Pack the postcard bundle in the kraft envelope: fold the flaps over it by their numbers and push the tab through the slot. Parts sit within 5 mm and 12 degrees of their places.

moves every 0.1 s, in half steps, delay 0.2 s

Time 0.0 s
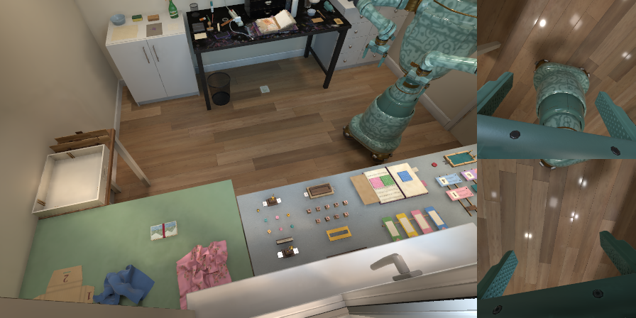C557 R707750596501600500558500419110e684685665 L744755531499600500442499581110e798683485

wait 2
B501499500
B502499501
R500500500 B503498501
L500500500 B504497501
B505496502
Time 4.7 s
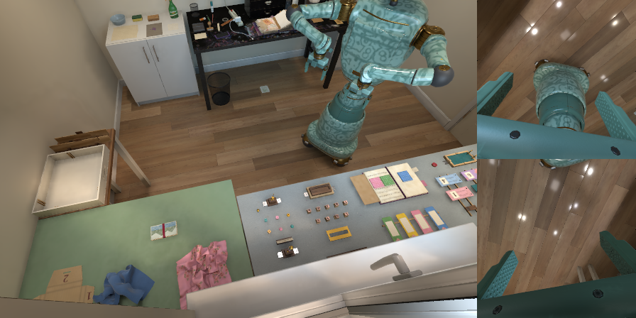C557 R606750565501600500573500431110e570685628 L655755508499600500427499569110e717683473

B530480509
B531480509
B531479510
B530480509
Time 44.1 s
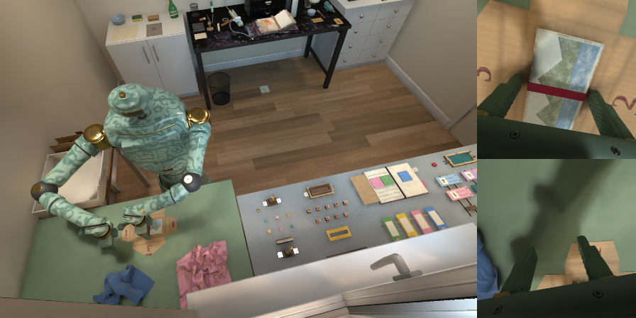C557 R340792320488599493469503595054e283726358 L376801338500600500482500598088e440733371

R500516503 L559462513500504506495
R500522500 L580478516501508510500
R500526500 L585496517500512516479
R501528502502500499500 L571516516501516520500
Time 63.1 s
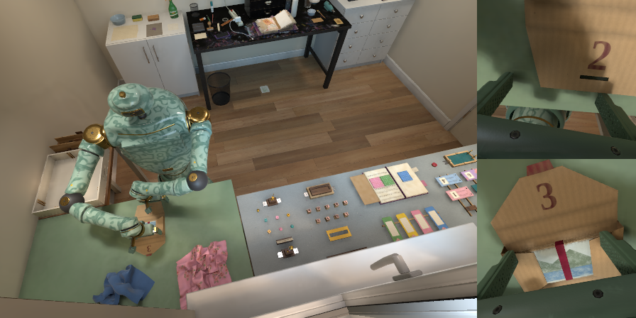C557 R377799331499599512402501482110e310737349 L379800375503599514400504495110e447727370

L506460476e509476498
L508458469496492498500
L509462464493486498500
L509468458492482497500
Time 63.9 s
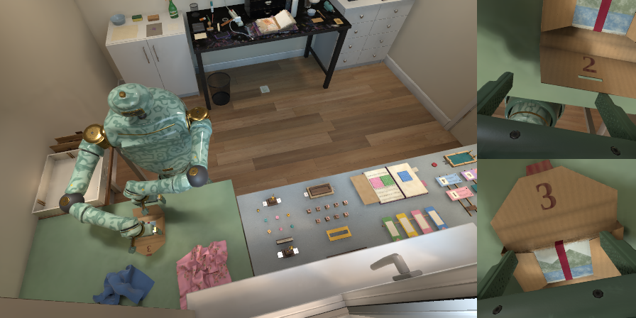C557 R377799331498599512402501482110e310737349 L381786364502599510402504482110e450718369

L501566492
L501552492
L502530493
L500510494
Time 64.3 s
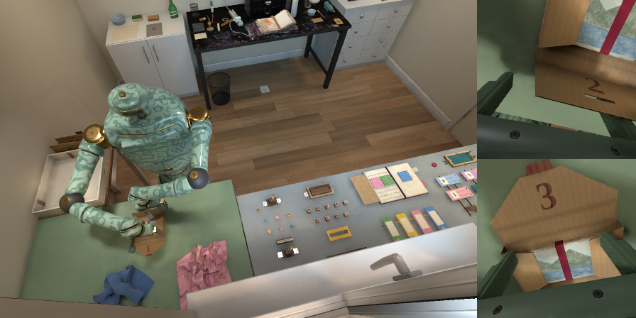C557 R377799331498599512402501482110e310737349 L381799362503600508403505475110e448726370

L500500494496500498500
L502492493490500498500
L502488493487500498500
L502486493486500496500e499488498
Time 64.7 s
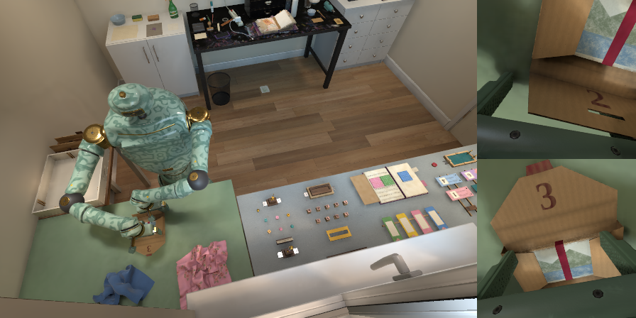C557 R377799331498599512402501482110e310737349 L381802361503600506403505476110e448726370

L504484489486500496500
L504486486486498496500
L504488483485498497500
L502486487483500496500
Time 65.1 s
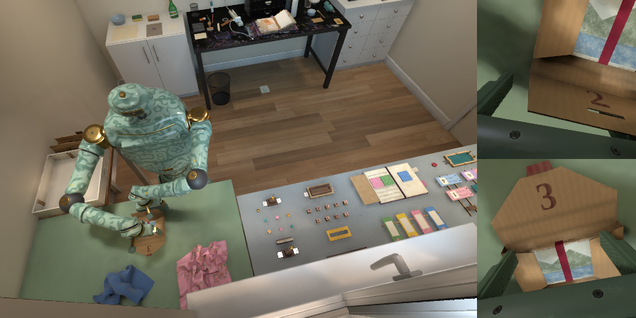C557 R377799331499599511402501482110e310737349 L382799359506600496403505476110e447724369

L502480490483502496500
L504478489480504496500
L504482486480506496500
L504490483483506496500
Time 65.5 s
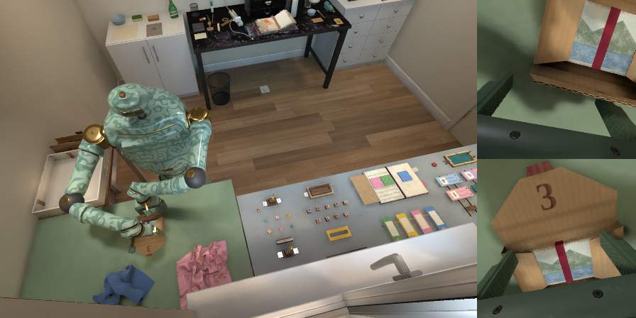C557 R377799331499599511402501482110e310737349 L382796357508598485403505477110e446719369

L505494478485504497500
L507494471486502499500
L507494468486500499500
L508500467487500498500
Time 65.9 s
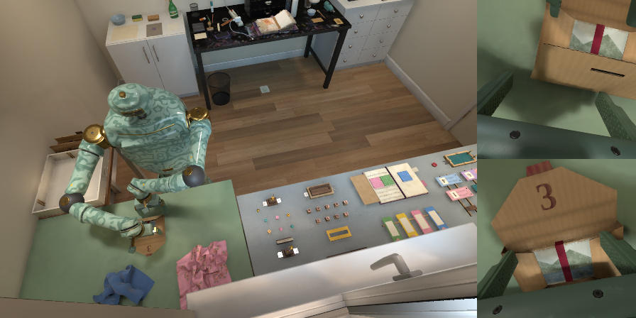C557 R377799331498599512402501482110e310737349 L383794353510595472402505481110e446717369

L505504469490500498500
L505508478
L502512487
L502516493
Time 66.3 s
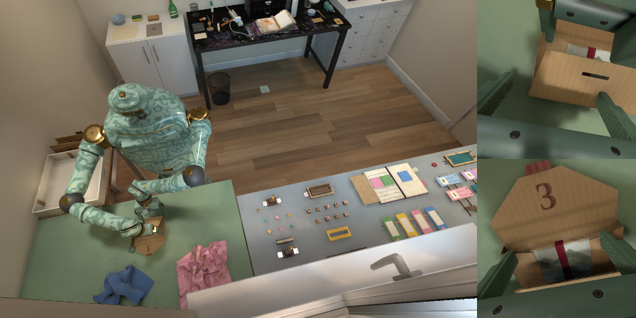C557 R377799331498599512402501482110e310737349 L384793346511593464402505481110e446718369

L500516497
L502512499
hold
hold
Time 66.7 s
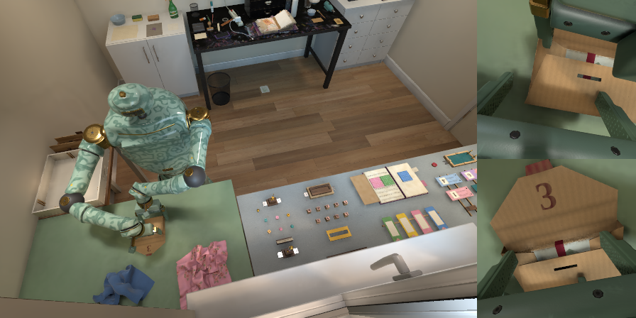C557 R377799331498599512402501482110e310737349 L384795345510593464402503481110e446719369

R498492501
R499480498
R493472477496502501500
R485474452490504501500
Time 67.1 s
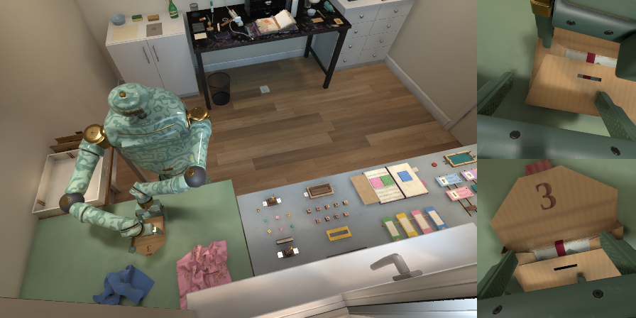C557 R377798331498599512402500482110e310736348 L384796345509593464402503481110e447719369

R478484432489506499500
R475496421489506499500
R474504417486506499500
R476512423484506500500
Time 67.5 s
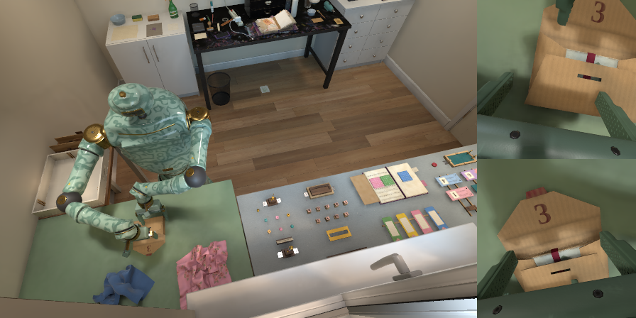C557 R374794320498600506401499485110e310734348 L384796345509593464402503481110e447719369

R482524439484506500500
R488532458486504499500
R492534475486504499500
R497532487487506500500
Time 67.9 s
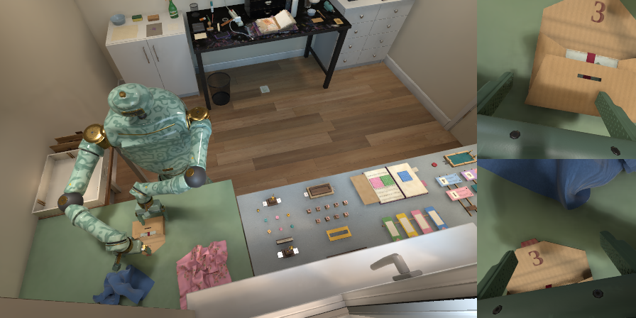C557 R370797306498600496401498489110e310737349 L384796345509593464402502481110e447719369

R502522496490504501500
R500516500494502500500
hold
hold
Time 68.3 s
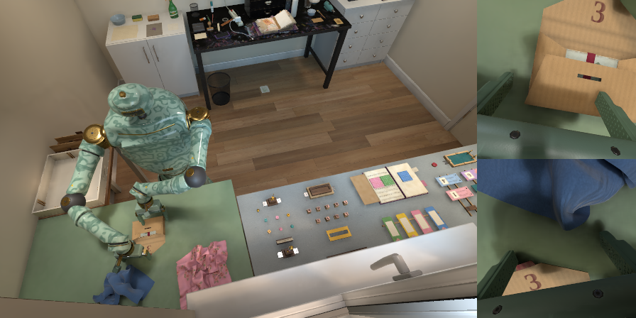C557 R369803303498599488400497492110e310740350 L384796345509593464402502481110e447719369

R499504498498500501500
hold
hold
R497504508
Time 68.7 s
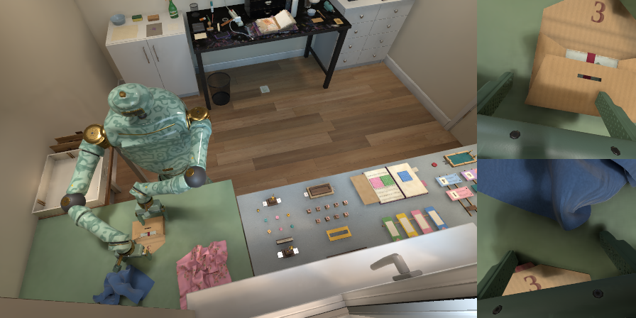C557 R369803303499599487400498493110e309740350 L384796345509593464402503481110e447720369

R493502516
R495496515
R497488508
R500490500503496500500
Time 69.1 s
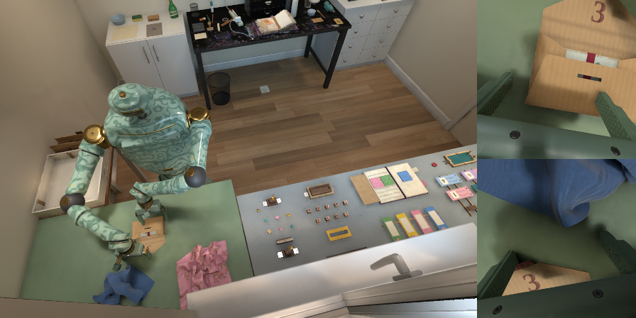C557 R368803305499599486400498494110e308740350 L384796345509593464402502481110e447720369

R500498494
R500508494
R500514497e506498498
R500512506
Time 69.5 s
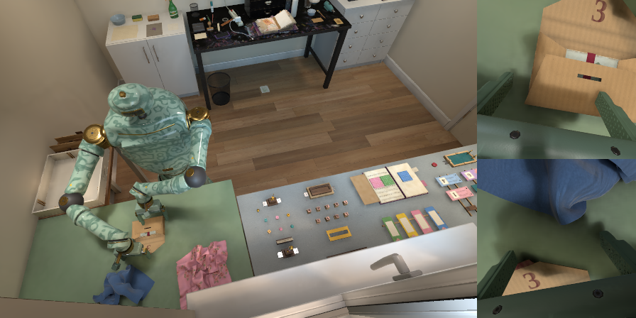C557 R368802304499599487400498493110e308740350 L384796345509593464402502481110e447720369

R498504510
R499498511498500501500
R499492511496498501500
R498492513493496501500
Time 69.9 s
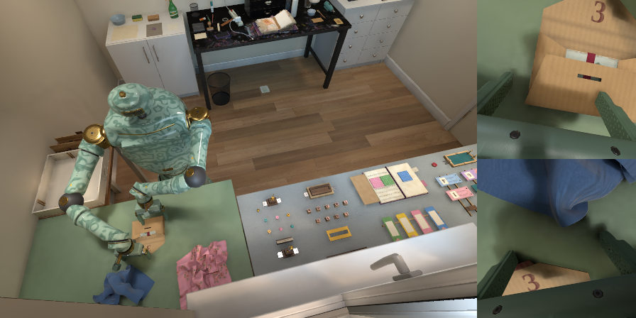C557 R368803305499599486400498494110e307739350 L384796345509593464402502481110e447720369

R499496514493496501500
R498498513492496499500
R498500510490498501500
R498500510492498499500
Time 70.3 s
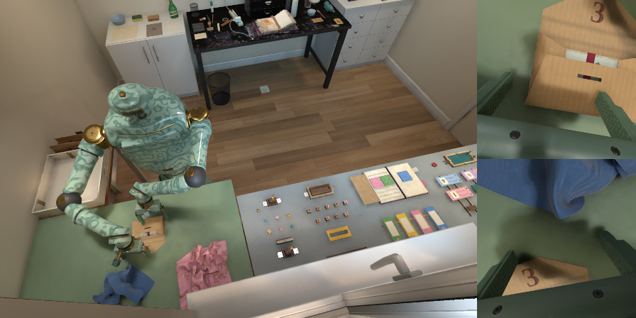C557 R368802307499598480400498493110e304739351 L384796345509593464402502481110e447720369

R498502510494498500500
R498506507
R500508503
R499502496504500502500
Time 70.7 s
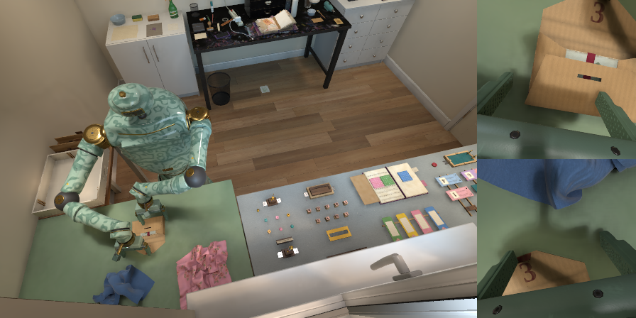C557 R368802309500597474400498492110e302740352 L384796345509593464402502481110e447720369

R501496489510500502500
R504496480511500501500
R509500479511500501500
R515504490511500501500
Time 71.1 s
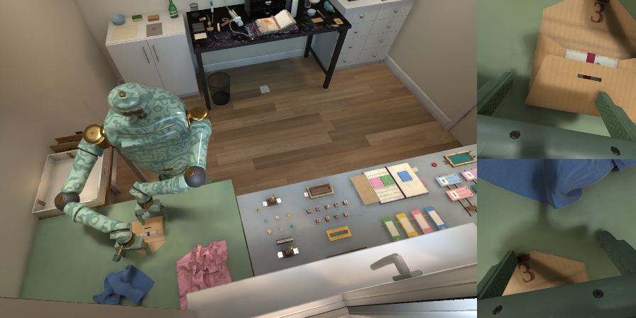C557 R368802307499598478400498492110e304739351 L384796345509593464402502481110e447720369

R523506502511500501500
R518506506
R508508503503500500500
hold
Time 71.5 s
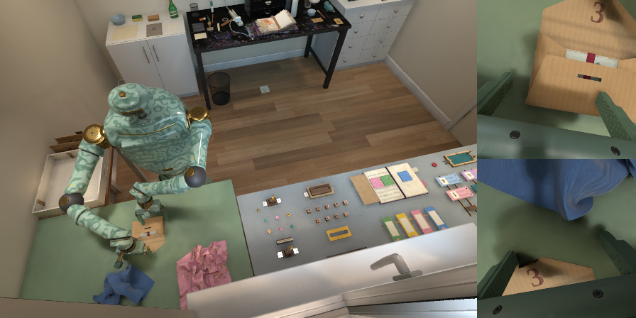C557 R371803306499599486400498492110e310739349 L384796345509593464402502481110e447720369

hold
R500504500
R498504504
R496504514
